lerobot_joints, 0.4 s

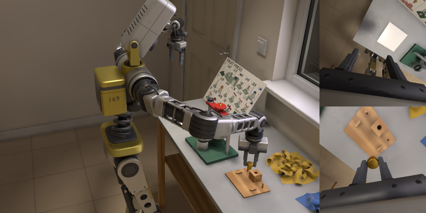R joints 103 73 -118 97 -88 74 -39, 419 -414 146, 1 1 -100, 88 -48 0, 28. L joints 95 73 -74 113 -80 109 62, 370 335 322, 0 0 -100, 35 -94 0, 68. Torso joints 465. Base. Camera -305 -1435 1074, 27 83 -48, 95 -31 -1
{"right_j1.pos": 103.2, "right_j2.pos": 73.0, "right_j3.pos": -118.2, "right_j4.pos": 96.7, "right_j5.pos": -87.8, "right_j6.pos": 73.6, "right_j7.pos": -38.7, "right_grip.pos": 26, "left_j1.pos": 95.2, "left_j2.pos": 72.8, "left_j3.pos": -73.6, "left_j4.pos": 112.6, "left_j5.pos": -79.8, "left_j6.pos": 109.2, "left_j7.pos": 62.5, "left_grip.pos": 62, "t1.pos": 464.8, "forward.pos": 0.0, "left.pos": 0.0, "turn_left.pos": 0.0}

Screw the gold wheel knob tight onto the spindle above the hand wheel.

{"right_j1.pos": 112.4, "right_j2.pos": 68.7, "right_j3.pos": -116.6, "right_j4.pos": 102.5, "right_j5.pos": -83.6, "right_j6.pos": 82.6, "right_j7.pos": -68.4, "right_grip.pos": 0, "left_j1.pos": 95.5, "left_j2.pos": 73.0, "left_j3.pos": -74.3, "left_j4.pos": 112.8, "left_j5.pos": -79.9, "left_j6.pos": 108.8, "left_j7.pos": 62.4, "left_grip.pos": 62, "t1.pos": 466.3, "forward.pos": 0.0, "left.pos": 0.0, "turn_left.pos": 0.0}
